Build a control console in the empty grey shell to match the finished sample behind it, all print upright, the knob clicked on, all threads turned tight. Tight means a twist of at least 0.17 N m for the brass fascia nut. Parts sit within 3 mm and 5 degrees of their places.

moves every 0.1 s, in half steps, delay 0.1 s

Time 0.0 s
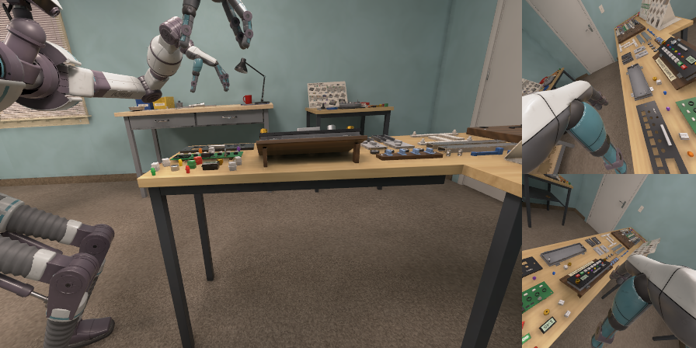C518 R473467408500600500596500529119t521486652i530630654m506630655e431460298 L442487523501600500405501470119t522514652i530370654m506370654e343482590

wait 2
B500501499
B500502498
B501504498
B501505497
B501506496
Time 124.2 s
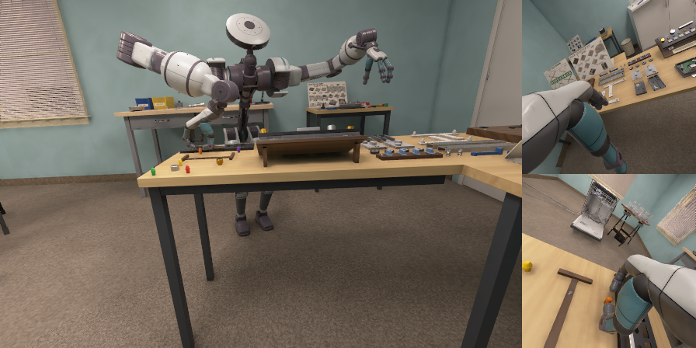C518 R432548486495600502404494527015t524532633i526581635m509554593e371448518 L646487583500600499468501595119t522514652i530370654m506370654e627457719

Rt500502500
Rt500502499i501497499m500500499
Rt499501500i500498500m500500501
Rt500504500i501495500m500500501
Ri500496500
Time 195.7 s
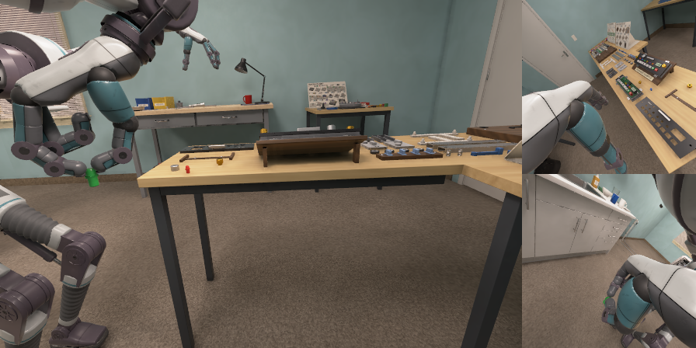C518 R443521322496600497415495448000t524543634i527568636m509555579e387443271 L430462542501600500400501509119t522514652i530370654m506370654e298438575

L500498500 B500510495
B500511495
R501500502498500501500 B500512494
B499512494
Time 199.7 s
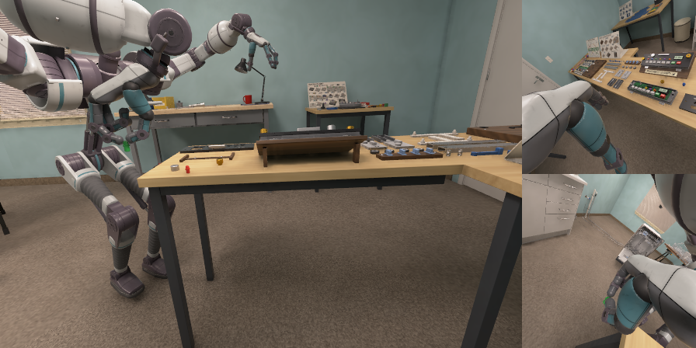C518 R422521377495600499401495486000t524543634i527568636m509555579e352443354 L498462585500600500412501548119t522514652i530370654m506370654e391438667

B499540480
B499541480
B499541479
B499541479
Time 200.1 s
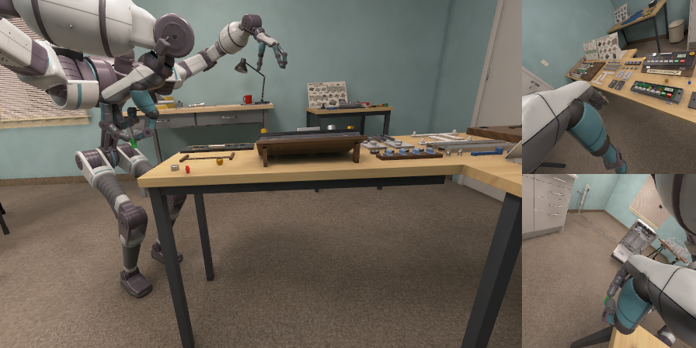C518 R421521388495600499400495493000t524543634i527568636m509555579e349443367 L512462589500600499416501554119t522514652i530370654m506370654e408438678

B499541479
B499541479
B499542479
B499542479
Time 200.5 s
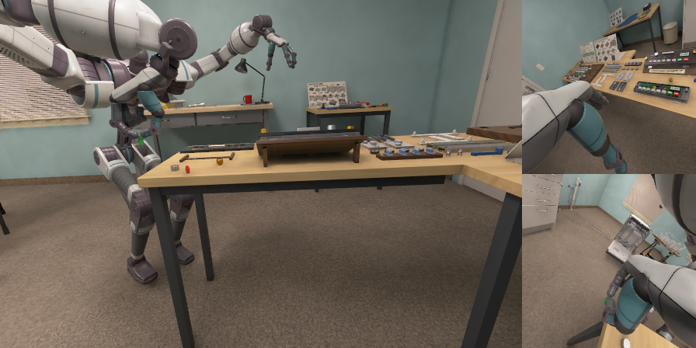C518 R421521397494600500400494499000t524543634i527568636m509555579e348443381 L524462593500600499419501559119t522514652i530370654m506370654e426438688

B499541478
B499541478
B499542479
B499542479
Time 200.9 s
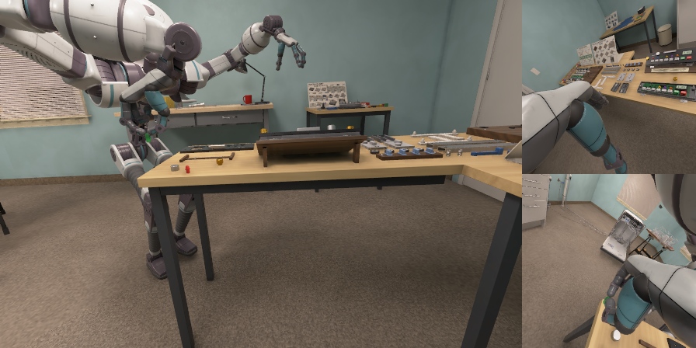C518 R421521407494600500400494506000t524543634i527568636m509555579e347443396 L537462595500600499424501564119t522514652i530370654m506370654e445438696

B499541479
B499541479
B499541479
B499541479
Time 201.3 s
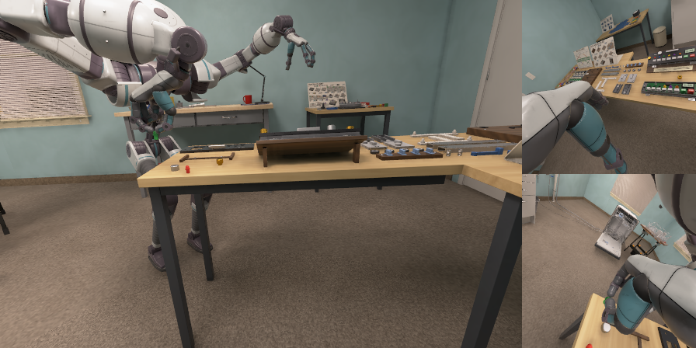C518 R422521416494600500401494512000t524543634i527568636m509555579e347443410 L550462597500600499428501569119t522514652i530370654m506370654e465438703

B499540480
B499540480
B499540480
B499540479
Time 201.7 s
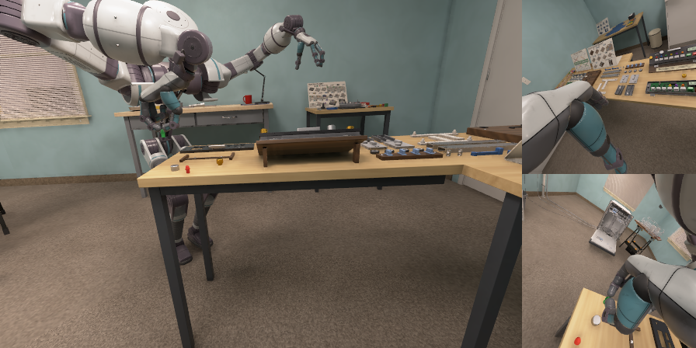C518 R424521424494600501402494517000t524543634i527568636m509555579e349443424 L561462598500600499432501573119t522514652i530370654m506370654e484438709

B499539480
B499539480
B500539480
B500538480
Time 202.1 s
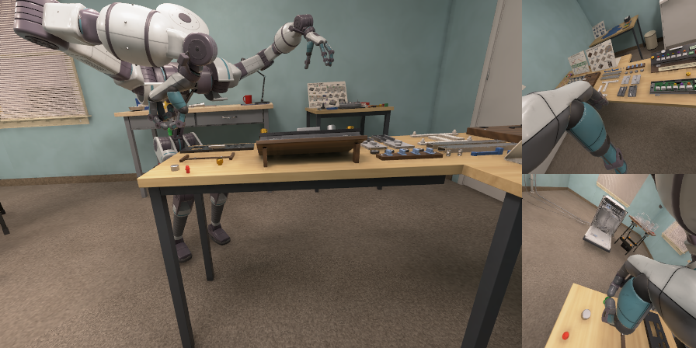C518 R426521434495600501403494524000t524543634i527568636m509555579e351443437 L575462597500600499437501578119t522514652i530370654m506370654e504438714

B499537481
B499537482
B499537482
B499536482
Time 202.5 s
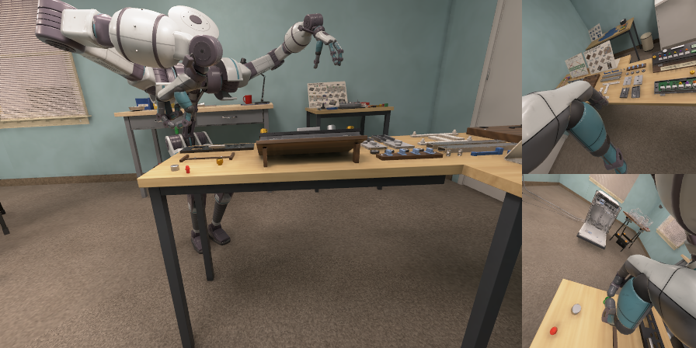C518 R428521442495600501405494530000t524543634i527568636m509555579e353443450 L586462597500600499442501581119t522514652i530370654m506370654e522438717

B499535482
B499535482
B499534482
B499533483
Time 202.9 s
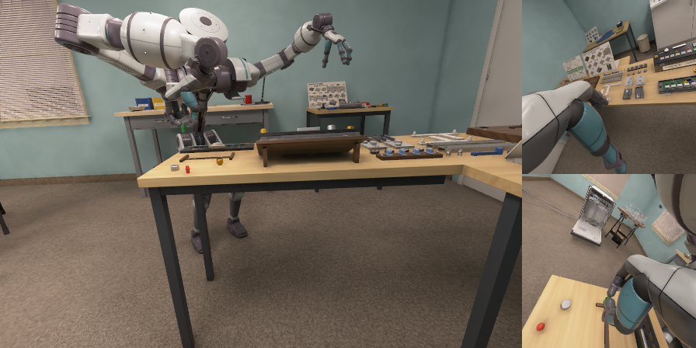C518 R431521450495600502406494535000t524543634i527568636m509555579e357443462 L597462595500600499446501584119t522514652i530370654m506370654e540438719

Rt502507498i502493495m500501499 B499533483
B499532484
B499531484
B499530484
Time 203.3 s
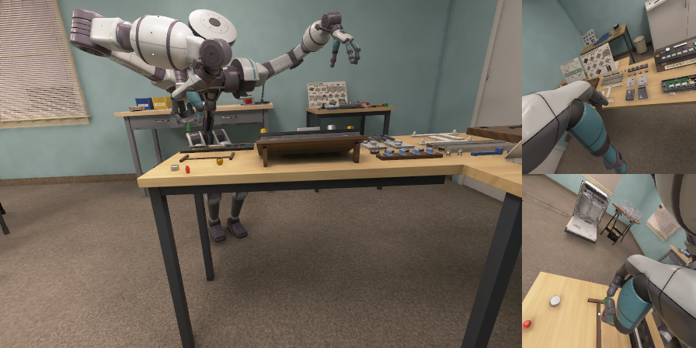C518 R433521456495600502408494539000t525543634i528568635m509556578e360443473 L606462594500600499450501587119t522514652i530370654m506370654e557438720

B499530485
B499529486
B499528486
B500527486
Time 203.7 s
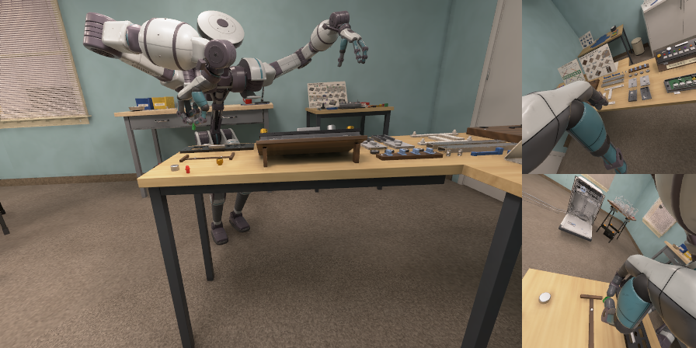C518 R436521462495600502410494543000t525543635i528567635m509556578e364443482 L615462592500600499454501589119t522514652i530370654m506370654e572438720

B500526486
B499525487
B499525487
B499524488
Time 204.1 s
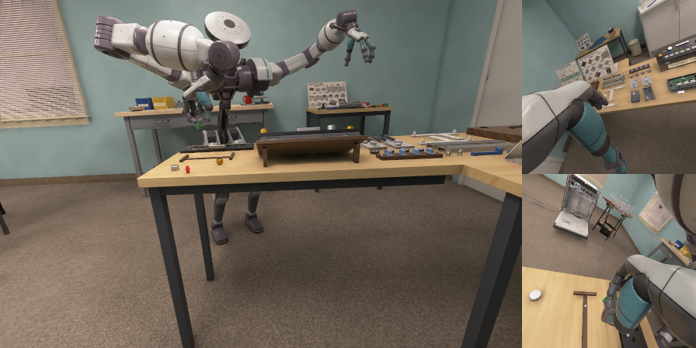C518 R439521468495600502412494547000t525543635i528567635m509556578e367443490 L624462589500600499458500591119t522514652i530370654m506370654e585438720

B499523489
B499521489
B500520489
B500519490
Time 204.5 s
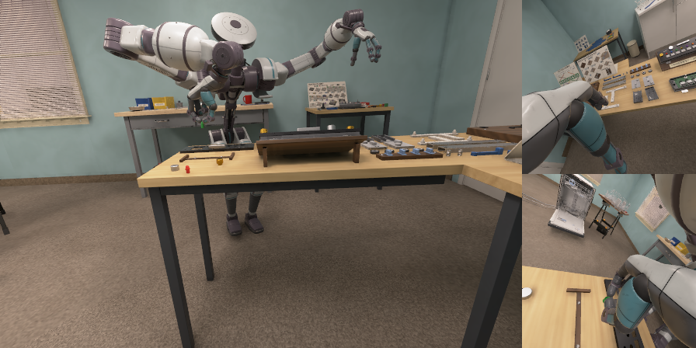C518 R442521473495600502414494550000t525543635i528567635m509556578e371443498 L631462587500600499461501592119t522514652i530370654m506370654e596438719

B499519491
B499518491
B499516492
B500515492
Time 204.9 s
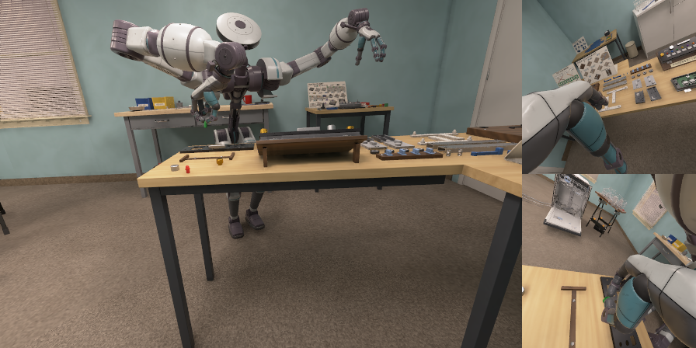C518 R444521476495600503415494553000t525543635i528567635m509556578e374443503 L636462586500600499464501593119t522514652i530370654m506370654e606438718

Rt501508496i500494497 B500514493
B499513493
B499512494
B500511494
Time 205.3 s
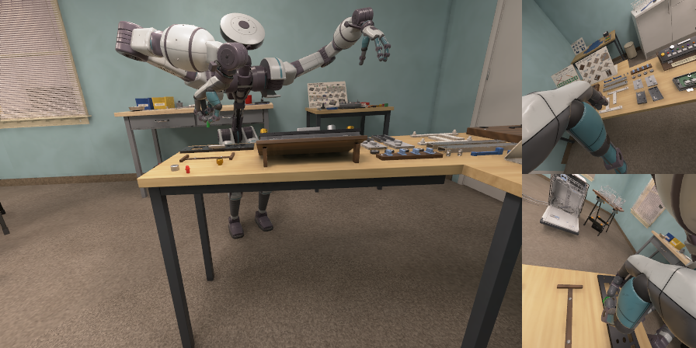C518 R446521479495600503416494555000t525543634i527568635m509556578e376443508 L640462584500600499466500594119t522514652i530370654m506370654e613438717

B500510495
B500509496
B500508496
B499507496
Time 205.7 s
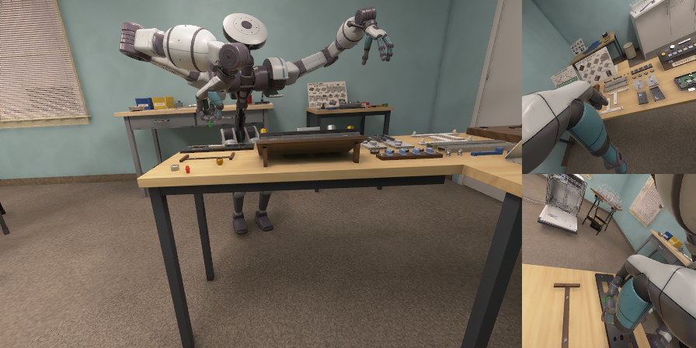C518 R447521480495600503417494556000t525543634i527568635m509556578e378443510 L643462583500600499467501594119t522514652i530370654m506370654e618438716

B499505497
B500504498
hold
B500502499
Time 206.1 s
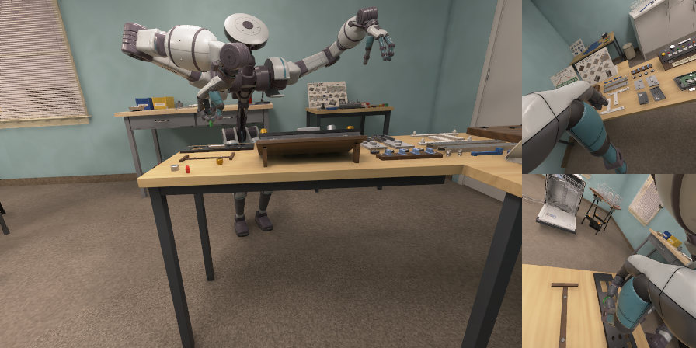C518 R448521482495600503418494557000t525543634i527568635m509556578e379443512 L644462582500600499468501595119t522514652i530370654m506370654e621438716

hold
hold
hold
hold
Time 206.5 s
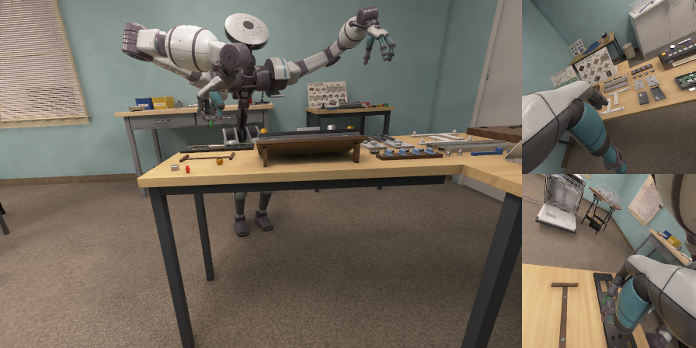C518 R448521482495600503418494557000t525543634i527568635m509556578e379443513 L645462582500600499468501595119t522514652i530370654m506370654e621438716

hold
R511502503e512492497
R528504506e527480495
R549506510500498500500e550470490
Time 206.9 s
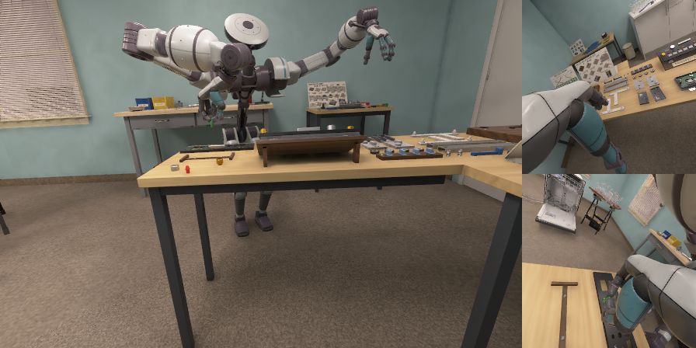C518 R449521482495600503418495557000t525543634i527568635m509556578e380443512 L644462582500600499468501595119t522514652i530370654m506370654e621438716

R568508514501496502500e565480483
R582510517501496502500e572494479
R593512520500494500500e582502477
R595514520501494502500e588506478
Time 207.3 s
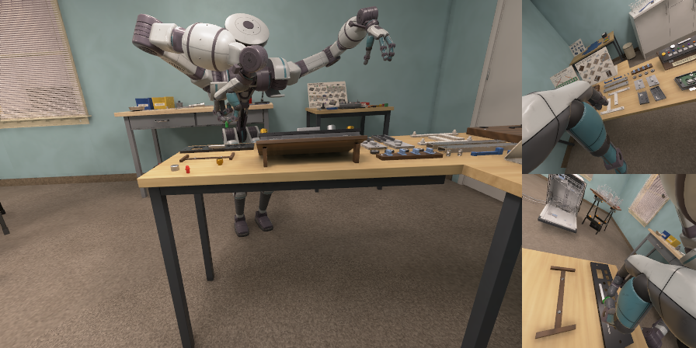C518 R462523485494600503417493555000t525543634i527568635m509556578e394439509 L645462582500600499468500595119t522514652i530370654m506370654e621438716

R598512521501494502500e590506481
R598512521500494500500e600490489
R597512522500492500500e603474499
R597512522503492501500e602488500
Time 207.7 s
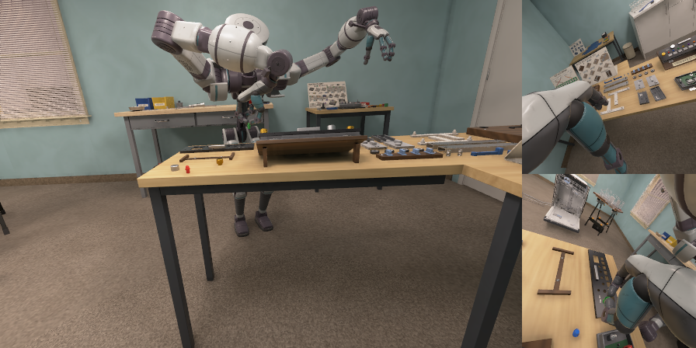C518 R486526490492600503414492550000t525543634i527568635m509556578e414438505 L644462582500600500468500595119t522514652i530370654m506370654e621438716

R597512519503492501500e596508499
R597514519500492500500e597516500
R597514519500492500500e593516505
R597514522500494500500e591518509
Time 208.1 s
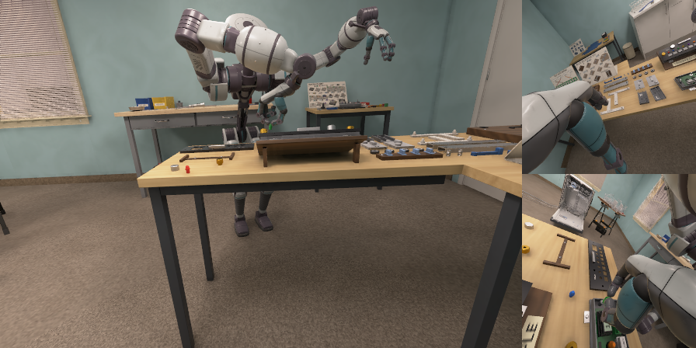C518 R507529494491599504411490545000t525543634i527568635m509556578e437438505 L644462582500600500468500595119t522514652i530370654m506370654e621438716

R597512522500494500500e596520513
R597510519500494500500e593522517
R595516520500494500500e595528520
R594522521500494500500e593532524
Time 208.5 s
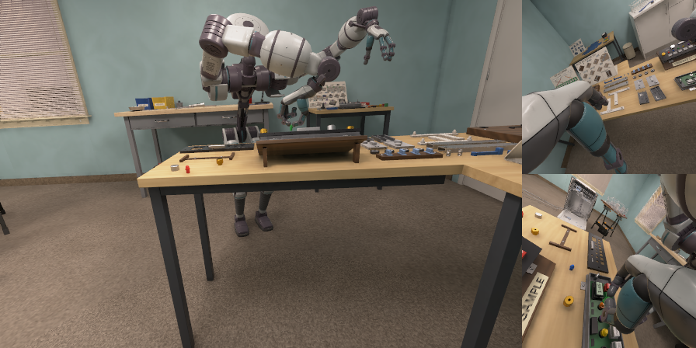C518 R529531498489599505409488541000t525543634i527568635m509556578e458443508 L645462582500600499468500595119t522514652i530370654m506370654e621437716

R588530520500494500500t501508495i501495497e582550522
R562538513e550564509
R530546507499498498500e522566498
R508538502e500550493
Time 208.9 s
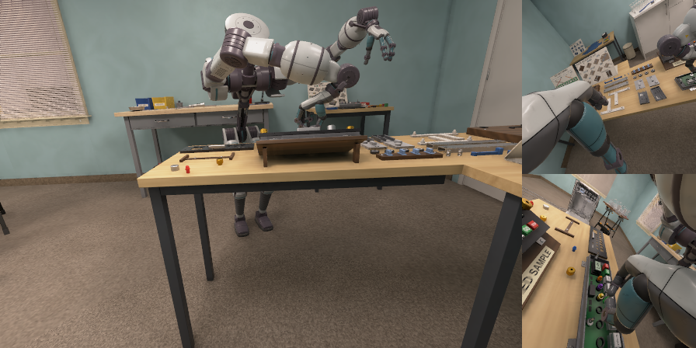C518 R545538502488599505408487538000t525544634i527569636m509556578e475454512 L645462582500600499468501595119t522514652i530370654m506370654e621437716

R501518497e499528494
R499508498
hold
hold
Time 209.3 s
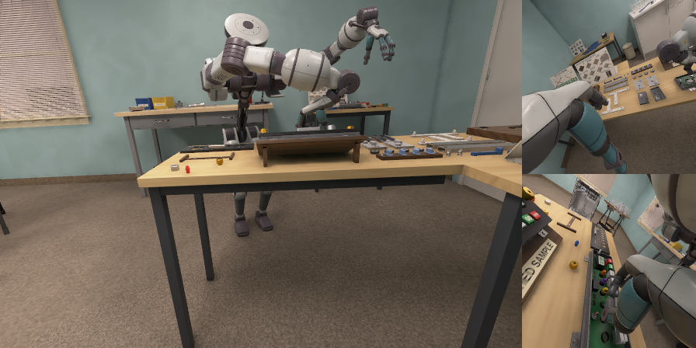C518 R545543502489599504408488537000t525544633i527569636m509556578e476461511 L644462582500600499468501595119t522514652i530370654m506370654e621438716

hold
hold
R501500502502500499500
R502502503506500499500
R502504503
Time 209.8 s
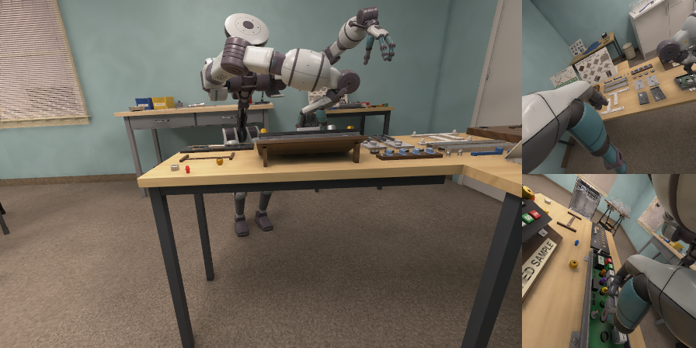C518 R546543502490599505408488537000t525544633i527569636m509556578e476461511 L644462582500600499468501595119t522514652i530370654m506370654e621438716

R501506502
R501506502
hold
R500504500
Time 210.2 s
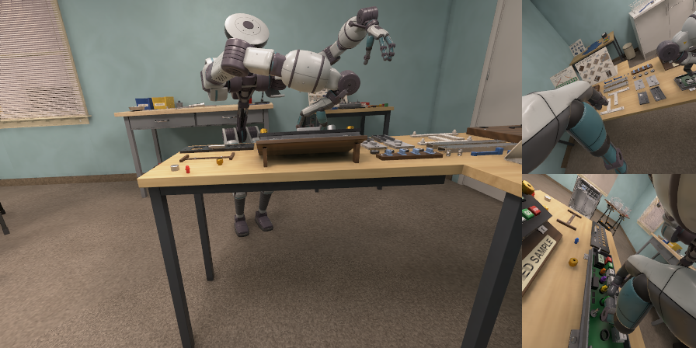C518 R546544502490599507408488537000t525544633i527569636m509556578e476462511 L645462582500600499468501595119t522514652i530370654m506370654e621438716

hold
R500504500
R500504500
R500504500
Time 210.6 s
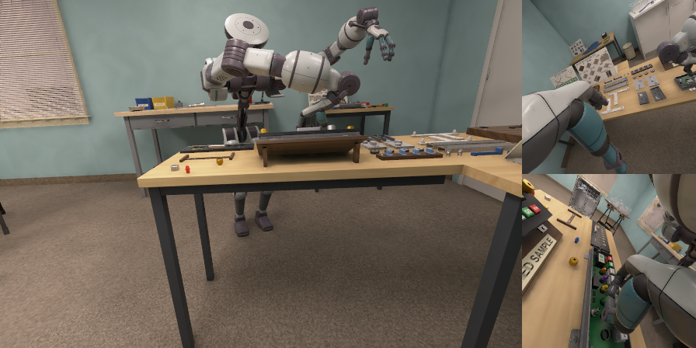C518 R546544502490599507408488537000t525544633i527569636m509556578e476463511 L644462582500600499468501595119t522514652i530370654m506370654e621438716

R500506500t500506497i502493497
R500500500
hold
hold
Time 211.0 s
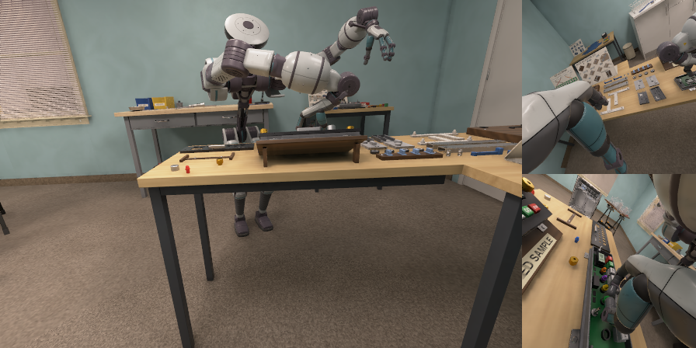C518 R546545502490599507408488537000t525545633i528569636m509556578e476463511 L645462582500600499468501595119t522514652i530370654m506370654e621438716

hold
hold
hold
hold
R500502500
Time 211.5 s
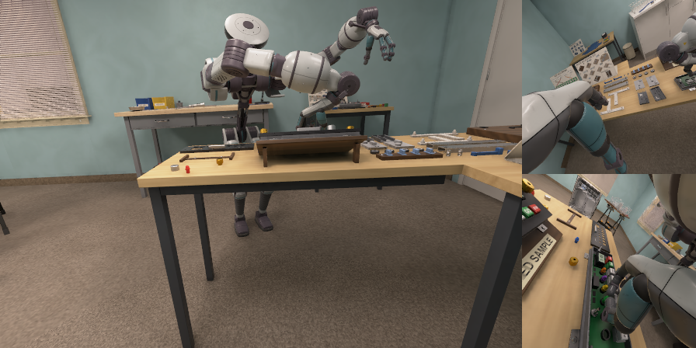C518 R546544502490599507408488537000t524545633i529569636m509556578e476463511 L645462582500600499468501595119t522514652i530370654m506370654e621438716

R500504500
R502504499502500499500
R502504499
R500504500e496510498
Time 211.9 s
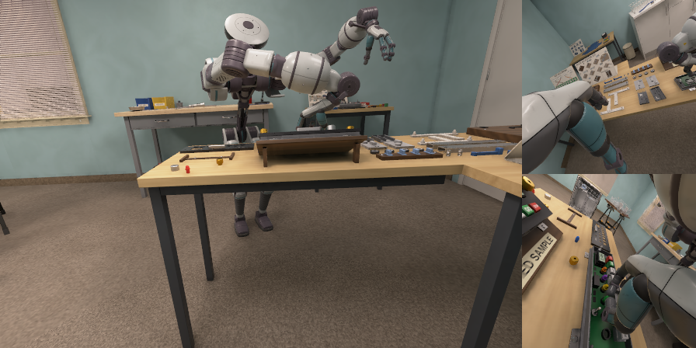C518 R546545502490599507408488537000t524545633i528569636m509556578e476463511 L644462582500600499468501595119t522514652i530370654m506370654e621438716

R500504500
hold
Ri500492496
hold
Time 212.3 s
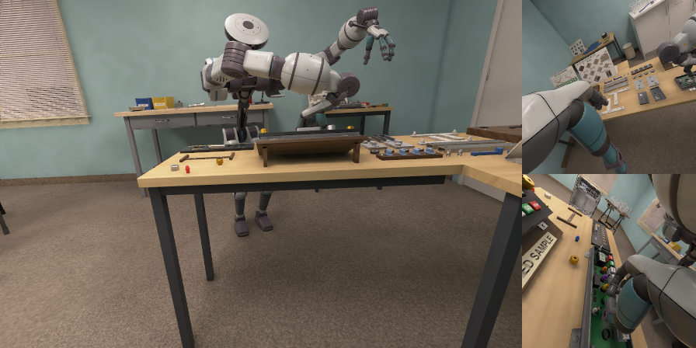C518 R546546502490599508408488537000t524545633i528569636m509556578e475465510 L644462582500600499468501595119t522514652i530370654m506370654e621438716

hold
Rt501504498i501495497
Rt500501500i500499500
Rt500499500i500501500
